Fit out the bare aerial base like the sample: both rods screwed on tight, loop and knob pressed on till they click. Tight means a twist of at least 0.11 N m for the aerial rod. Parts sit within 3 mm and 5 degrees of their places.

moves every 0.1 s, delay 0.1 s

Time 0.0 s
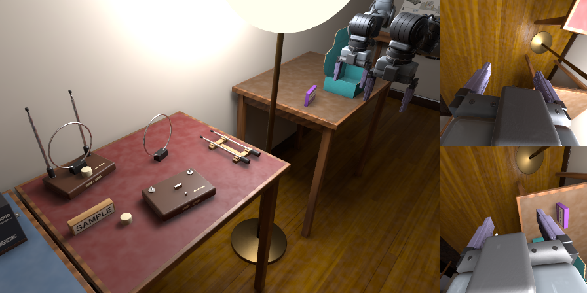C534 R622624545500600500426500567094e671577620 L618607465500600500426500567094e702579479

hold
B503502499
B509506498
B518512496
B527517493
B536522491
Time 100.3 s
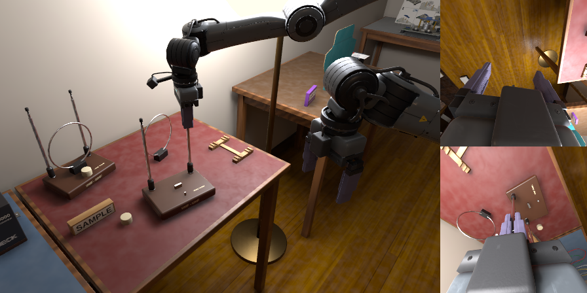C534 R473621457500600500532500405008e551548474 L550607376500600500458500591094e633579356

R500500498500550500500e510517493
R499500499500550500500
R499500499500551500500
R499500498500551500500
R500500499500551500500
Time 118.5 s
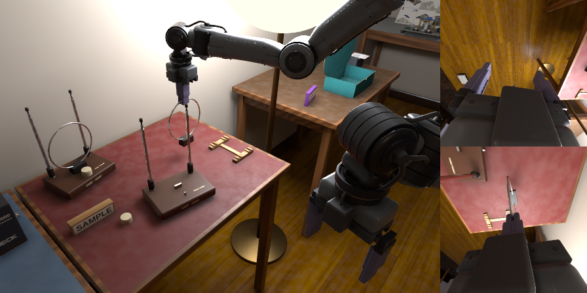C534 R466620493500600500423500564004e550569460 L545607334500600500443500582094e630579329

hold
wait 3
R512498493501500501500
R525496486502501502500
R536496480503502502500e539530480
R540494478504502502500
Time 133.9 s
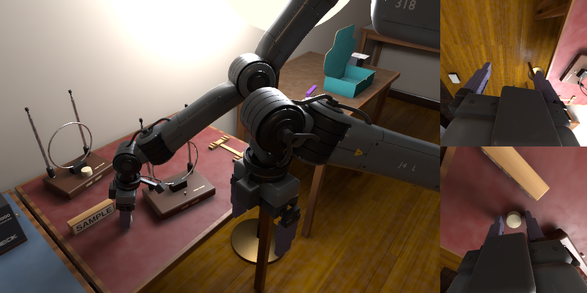C534 R430672412481598497486500599048e516573433 L514607345500600500438500578094e600579345

R500500500500500500460
R500500500500500500460
R500501500500500500460
hold
R500500500500500500468
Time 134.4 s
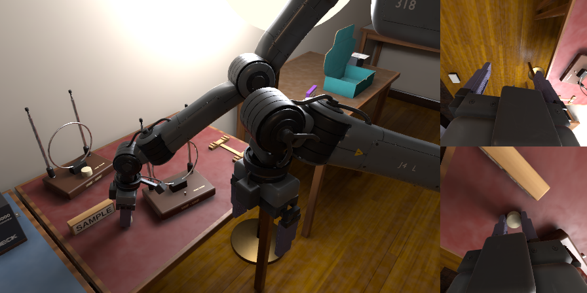C534 R430672412481598497486500599031e515572433 L514607345500600500438500578094e600579345

hold
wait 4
R500486500
R503471499500502499500
R513467494500508499500
R523469488499514499500
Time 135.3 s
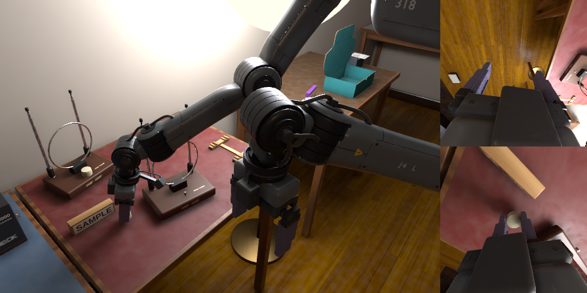C534 R430666412481598498487500599031e521576434 L514607345500600500438500578094e600579345

R530474487499516498500
R533477491500517498500
R536481497501518499500
R540485501501518500500
R541489508501518500500
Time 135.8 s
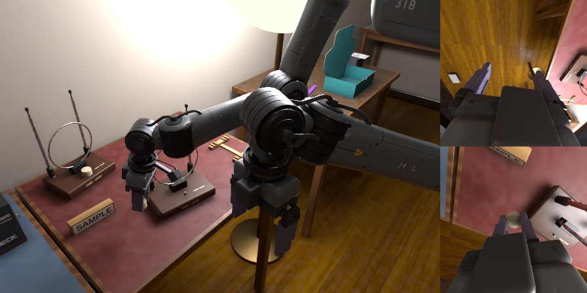C534 R446652407483598502517501599031e538584435 L514607345500600500438500578094e600579345

R540491514502518500500
R534494524502518500500
R528497532501518500500
R523499539500517500500
R518501541500516500500
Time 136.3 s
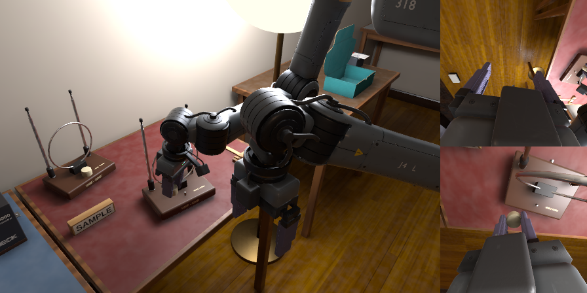C534 R465647417483598509549500587031e548589451 L514607345500600500438500578094e600579345

R511508531500511500500
R505513517500506500500
R503511506
hold
hold
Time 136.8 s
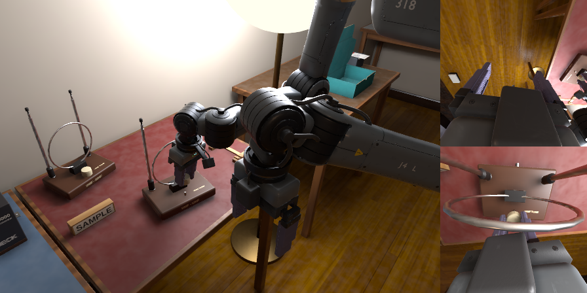C534 R471651430485598512563500578031e556590455 L515607345500600500438500578094e600579345

hold
R499510500
R499520500501501500500
R500522498
R499518499
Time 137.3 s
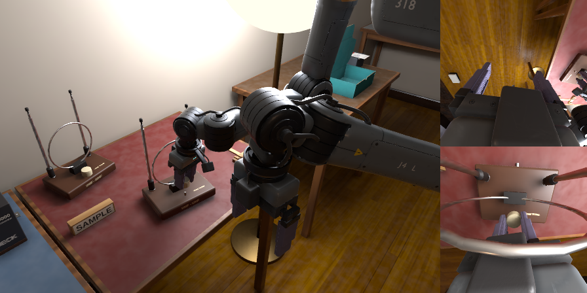C534 R471655431486598512564500577031e557590451 L514607345500600500438500578094e600579345

R499513500
R501509500
R501505500
hold
hold
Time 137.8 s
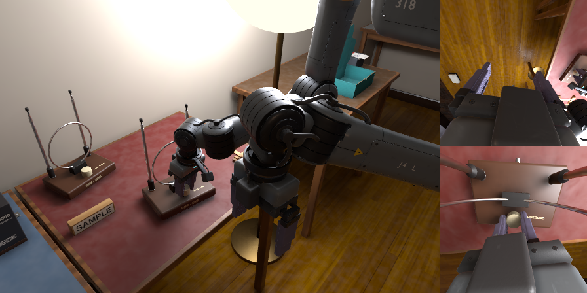C534 R470661430485598513564499577031e559590446 L514607345500600500438500578094e600579345

R501500500
R501497500
R501496499
hold
R501502499
R500505500
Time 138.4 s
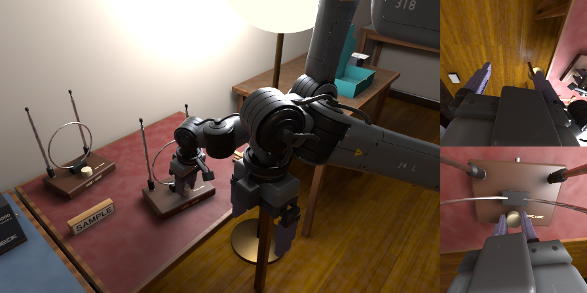C534 R471660430485598513564500577031e559590447 L514607345500600500438500578094e600579345

hold
hold
R501502500
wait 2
R501500500
R501497500
R499497501
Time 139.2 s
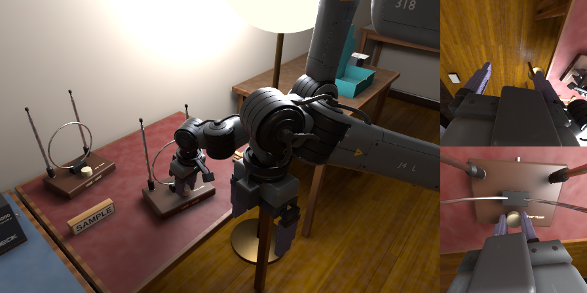C534 R471661430485598513564500577031e559590446 L514607345500600500438500578094e600579345

R497499502
R498502502
R499504500
R500504500
hold
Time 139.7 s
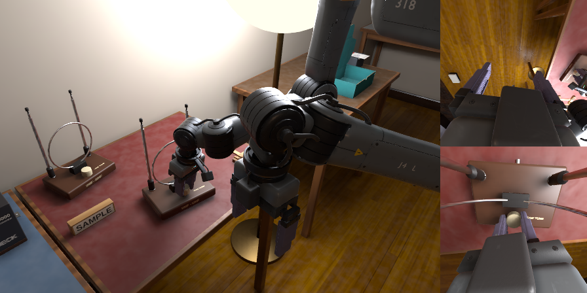C534 R470661431485598513564500577031e559590446 L514607345500600500438500578094e600579345

R501502500
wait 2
R501500500
R501497500
R502497500
R502499500
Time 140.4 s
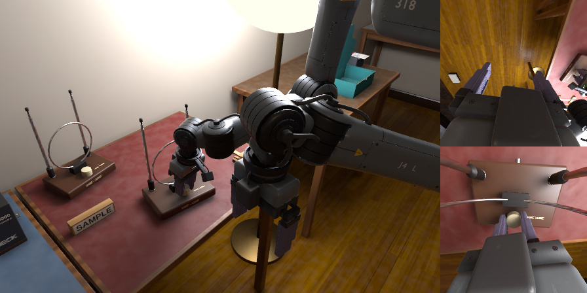C534 R470660430485598513564500577031e559590446 L514607345500600500438500578094e600579345

R502502500
R501504500
R500504500
hold
hold
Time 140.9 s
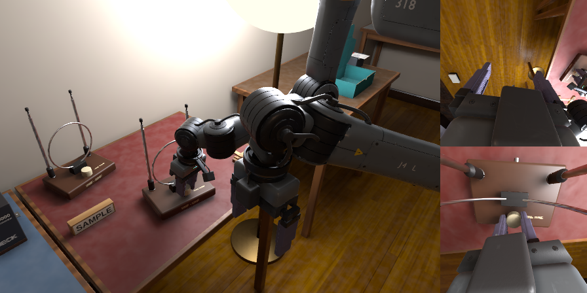C534 R471661431485598513564499577031e559590446 L514607345500600500438500578094e600579345

R500500500
R500497499
R498497499
R497499499
R498502499
R499504500
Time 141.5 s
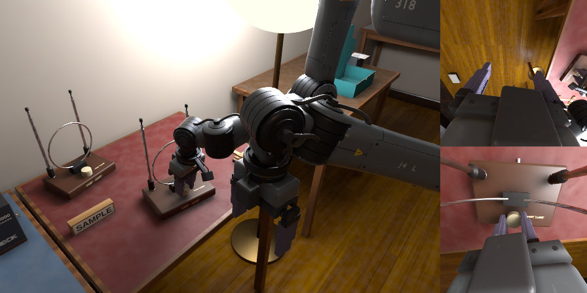C534 R470660430485598513564500577031e559590446 L514607345500600500438500578094e600579345

R500504500
hold
hold
R501499500
R501497500
hold
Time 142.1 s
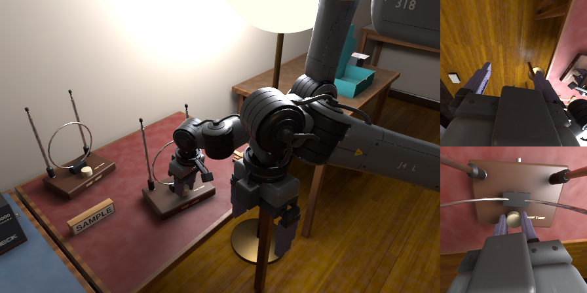C534 R470661430485598513564499577031e558590446 L514607345500600500438500578094e600579345

R500499499
R501502499
R501504500
R500504500
R500502500
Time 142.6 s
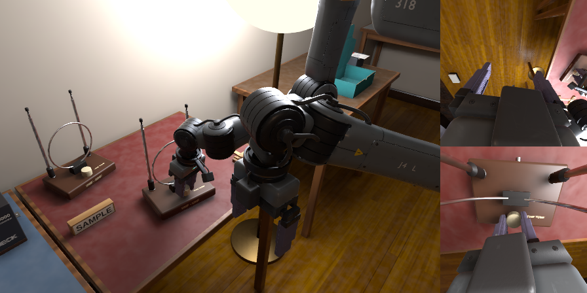C534 R471661430485598513564500577031e559590446 L514607345500600500438500578094e600579345

hold
hold
R500499500
R501497500
R501497502
R500499503
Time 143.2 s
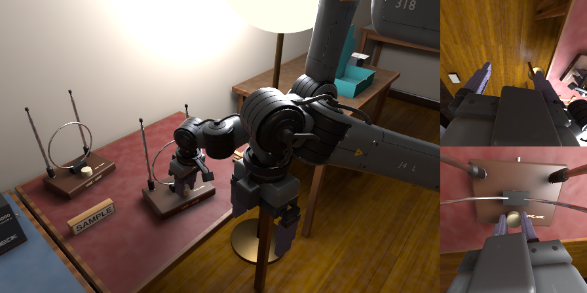C534 R471660430485598513564500577031e559590446 L514607345500600500438500578094e600579345

R500502503
R500505501
hold
hold
R500499500
R501497499
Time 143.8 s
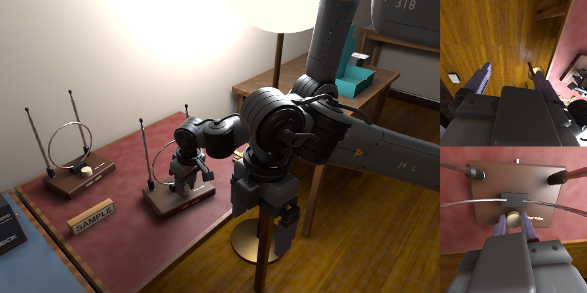C534 R471661431485598513564500577031e559590446 L514607345500600500438500578094e600579345

R501497498
R502499497
R501502497
R501505499
hold
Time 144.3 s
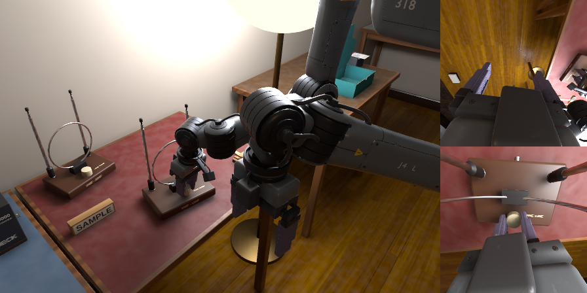C534 R471661430485598513564499577031e559590446 L514607345500600500438500578094e600579345

R500502500
hold
hold
R500499500
R500497500
R498497502
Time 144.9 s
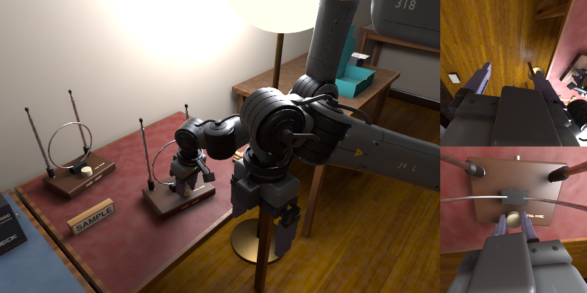C534 R471661430485598513564500577031e559590446 L514607345500600500438500578094e600579345

R495499504
R496502503
R499504501
R500504500
hold
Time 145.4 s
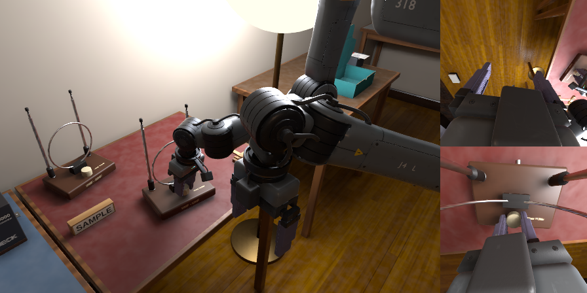C534 R470661431485598513564500577031e559590446 L514607345500600500438500578094e600579345

hold
R501499500
R501497500
R502497501
R504499501
R504502500
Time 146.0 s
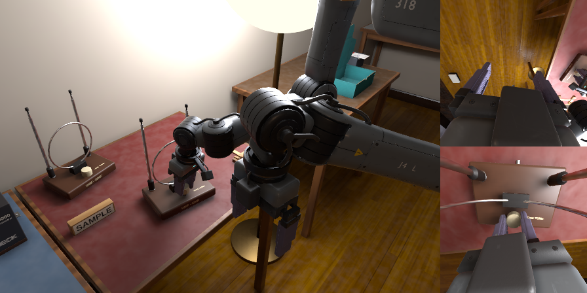C534 R470660431485598513564500577031e559590446 L514607345500600500438500578094e600579345

R501505500
hold
R500502500
hold
hold
R501499500
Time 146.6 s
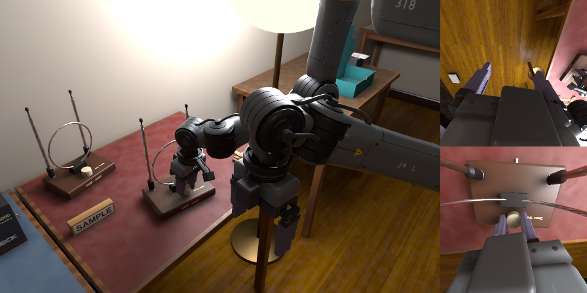C534 R471661431485598513564500577031e560590446 L514607345500600500438500578094e600579345

R500497500
R497497498
R495499495
R497502496
R500504499
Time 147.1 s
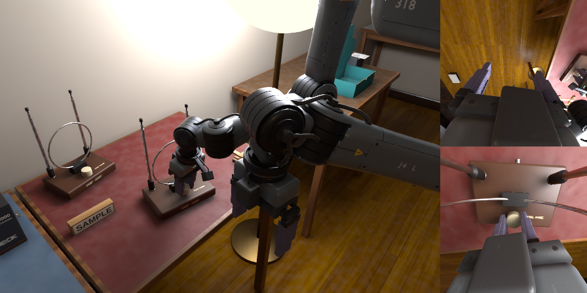C534 R470660430485598513564500577031e558590446 L514607345500600500438500578094e600579345

R501504500
R500502499
hold
hold
R500499500
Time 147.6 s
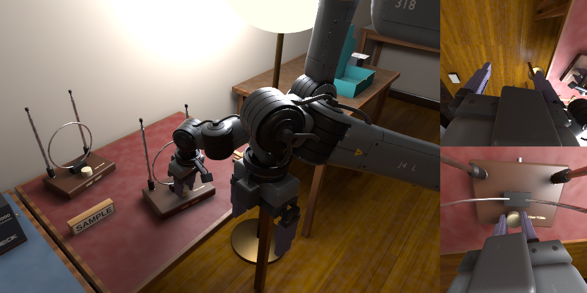C534 R470661430485598513564499577031e558590445 L514607345500600500438500578094e600579345

R501497500
R503497501
R505499502
R504502501
R502505500
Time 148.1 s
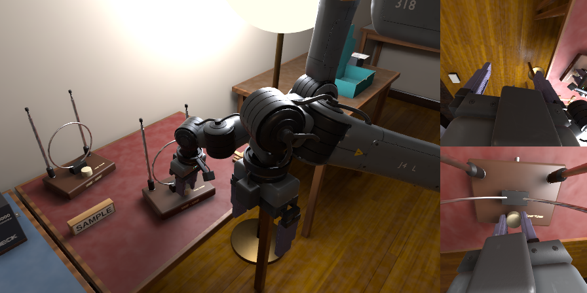C534 R471660430485598513564500577031e559590446 L514607345500600500438500578094e600579345

hold
hold
R500502500
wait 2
R500499500
R499497500
R496497501
R494499501
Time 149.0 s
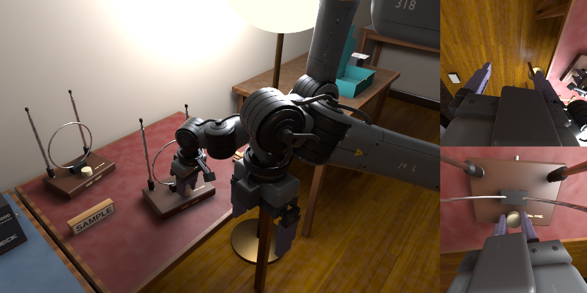C534 R472660430485598513564499577031e559590446 L514607345500600500438500578094e600579345

R496502501
R498504500
R500504500
hold
hold
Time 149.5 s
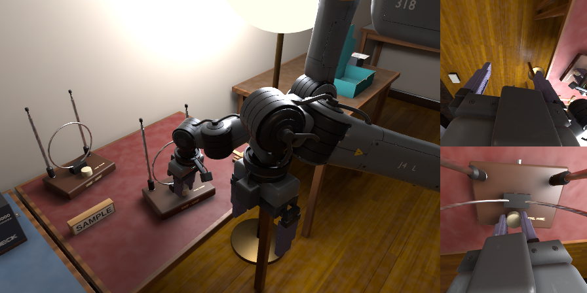C534 R470661430485598513564499577031e558590445 L514607345500600500438500578094e600579345

R500499500
R501497500
R503497498
R504499497
R503502497
R501504499
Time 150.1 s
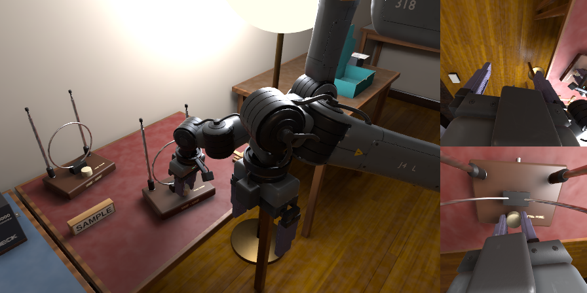C534 R471660430485598513564500577031e559590446 L514607345500600500438500578094e600579345

R500504500
hold
hold
R500499500
R500497501
R499497504
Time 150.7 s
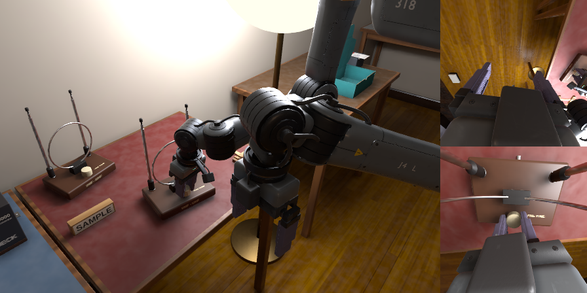C534 R471661429485598513564500577031e559590446 L514607345500600500438500578094e600579345

R498499506
R498502504
R499504501
R500504500
hold
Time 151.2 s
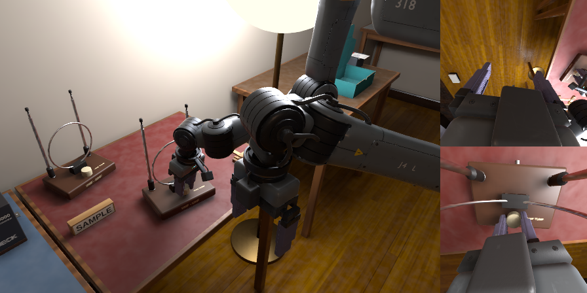C534 R470661431485598513564500577031e559590446 L514607345500600500438500578094e600579345

hold
R501499500
R501497500
R502497499
R504499499
R503502499
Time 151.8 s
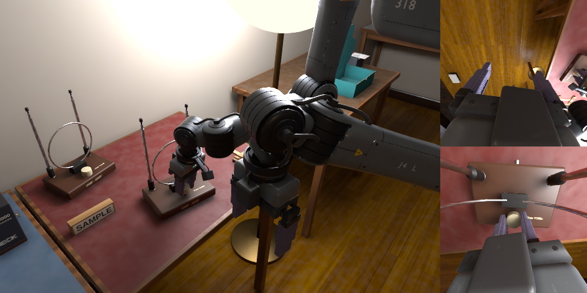C534 R471660431485598513564500577031e559590446 L514607345500600500438500578094e600579345

R501504499
R499503499
hold
hold
R501499500
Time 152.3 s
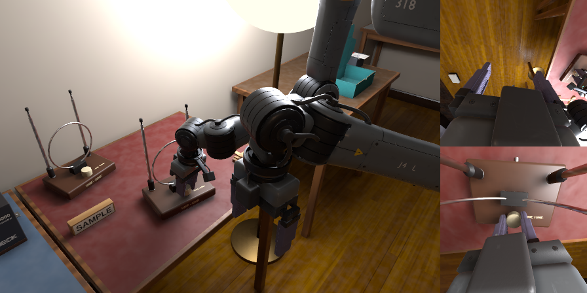C534 R471661431485598513564500577031e560590446 L514607345500600500438500578094e600579345

R500497500
R497497499
R494499498
R495502498
R498504500
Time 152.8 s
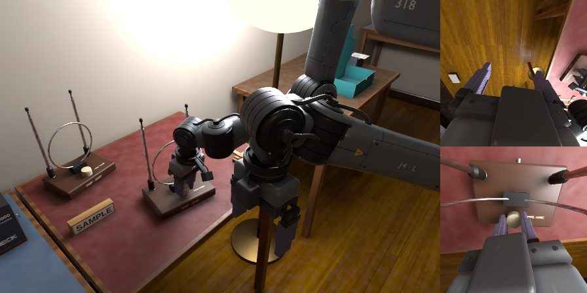C534 R470660430485598513564500577031e558590446 L514607345500600500438500578094e600579345

R500504500
hold
hold
R501499500
R501497500
R501497499
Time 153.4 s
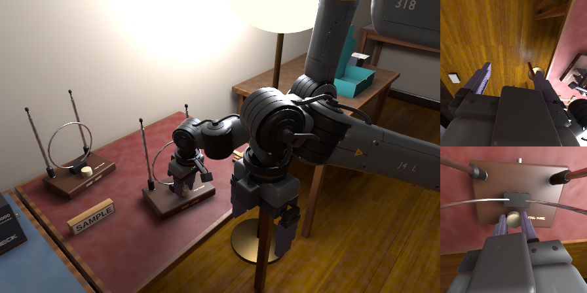C534 R470661430485598513564499577031e558590445 L514607345500600500438500578094e600579345

R502499498
R502502498
R501504499
R500503500
R500502500
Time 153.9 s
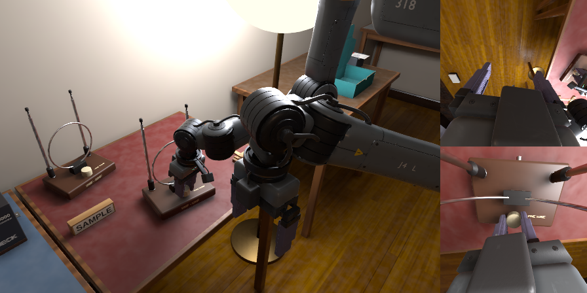C534 R470661429485598513564499577031e558590445 L514607345500600500438500578094e600579345

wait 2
R500499500
R500497501
R501497504
R501499506
R501502504
R500504501
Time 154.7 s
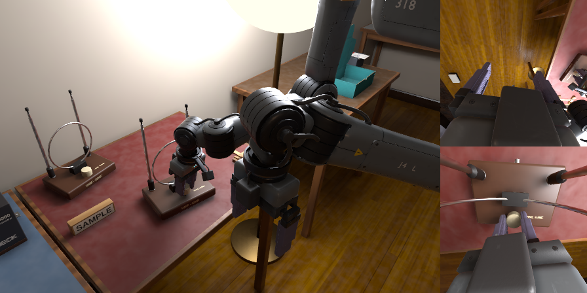C534 R471660431485598513564499577031e559590446 L514607345500600500438500578094e600579345

R500504500
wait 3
R501502499
hold
R501502498
hold
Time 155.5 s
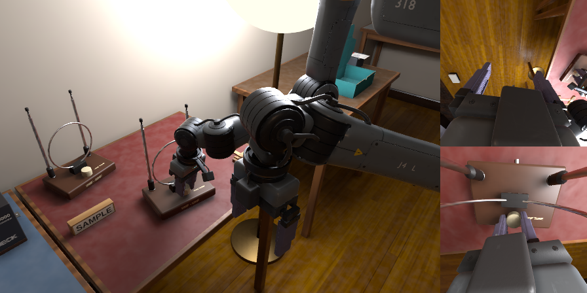C534 R471661431485598513564500577031e559590446 L514607345500600500438500578094e600579345

R501502498
hold
hold
R500503500
R500506499
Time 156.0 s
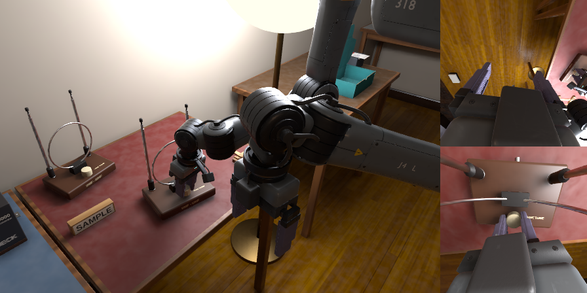C534 R471662430485598513564500577031e559590445 L514607345500600500438500578094e600579345

R501508499
R502508500
R502508500
R503510500
R504510500
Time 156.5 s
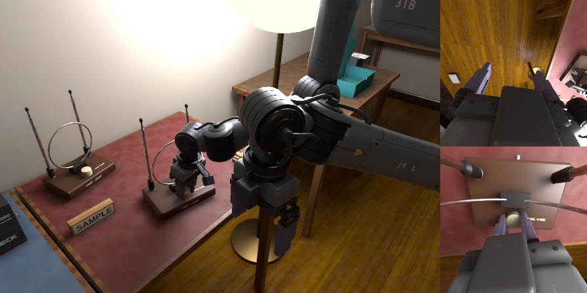C534 R471664430485598513564500577031e560590443 L514607345500600500438500578094e600579345

hold
hold
R502505500
R501501500
R500499499
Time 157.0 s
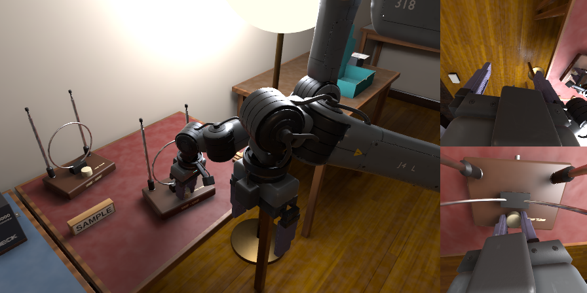C534 R471664430485598513564500577031e560590443 L514607345500600500438500578094e600579345

R500497499
hold
hold
R500497499500500500510
R500497499500500500508
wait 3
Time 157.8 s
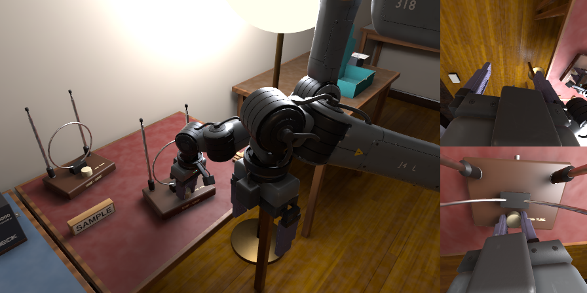C534 R471664430485598513564500577032e560590444 L514607345500600500438500578094e600579345

hold
hold
R500500501
hold
hold
hold
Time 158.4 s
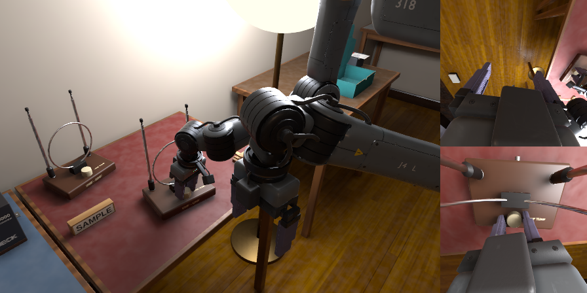C534 R471663430485598513564500577039e560590444 L514607345500600500438500578094e600579345

R500487499
R503473499
R512468498
R524469494
R533472492
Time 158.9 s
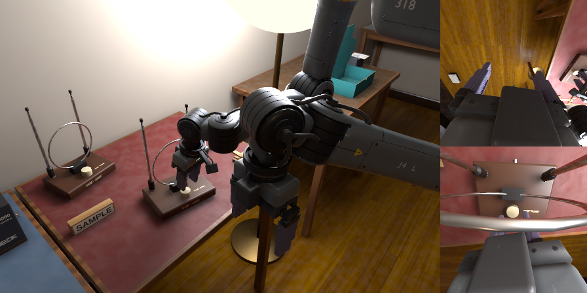C534 R475652429485598513564500577039e558590452 L514607345500600500438500578094e600579345

R536474492e486488562
R537476492e485484557
R536478492e480482546
R529482493e479485532
R522487496e484488521
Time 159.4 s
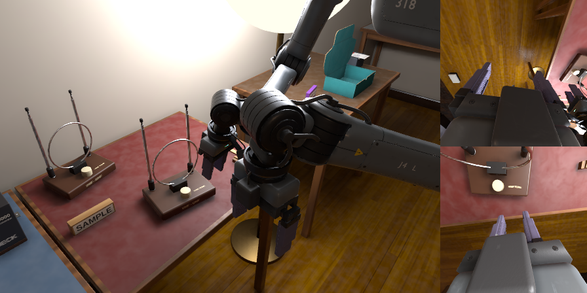C534 R493638425484598513564500577039e549583482 L514607345500600500438500578094e600579345

R513493498e492494510
Re498498502
hold
hold
hold
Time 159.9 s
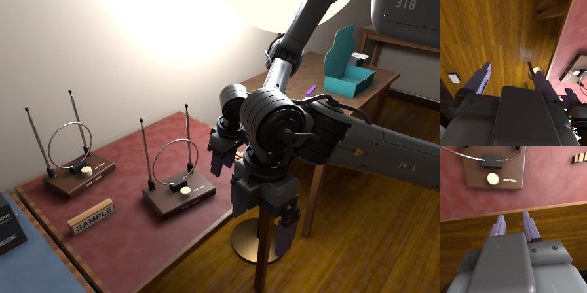C534 R498636424485598513564500577039e545580488 L514607345500600500438500578094e600579345

hold
hold
hold
hold
hold
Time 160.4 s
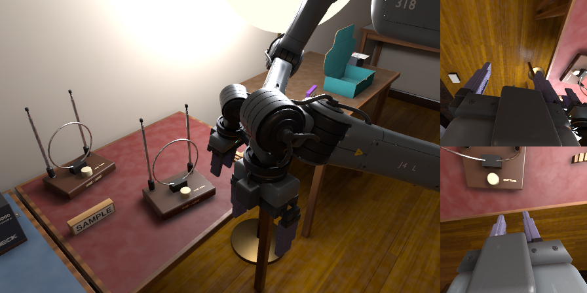C534 R498636424485598513564500577039e545580488 L514607345500600500438500578094e600579345

hold
hold
hold
hold
hold
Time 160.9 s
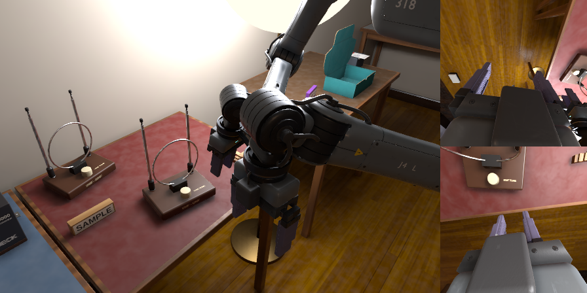C534 R498636424485598513564500577039e545580488 L514607345500600500438500578094e600579345

done
